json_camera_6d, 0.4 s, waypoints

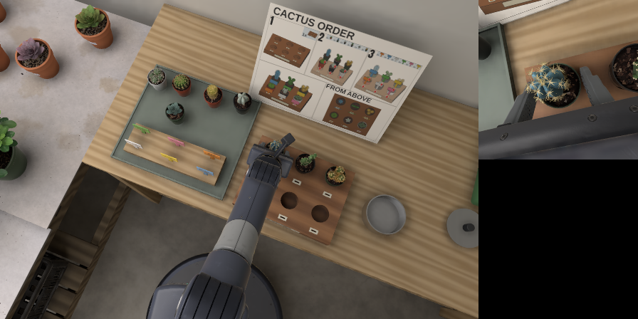R 100 -25 1032, 20 -29 93, 93 35 -10, 61. Base. Camera 1048, 0 -27 -96
{"arm": {"position": [0.100, -0.025, 1.032], "rotation": [0.295, -0.891, -0.344, 0.933, 0.346, -0.096], "gripper": 0.061}, "base": [0.000, 0.000, 0.000]}

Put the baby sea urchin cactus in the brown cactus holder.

{"arm": {"position": [0.097, -0.020, 1.024], "rotation": [0.295, -0.891, -0.344, 0.933, 0.346, -0.095], "gripper": 0.066}, "base": [0.000, 0.000, 0.000]}
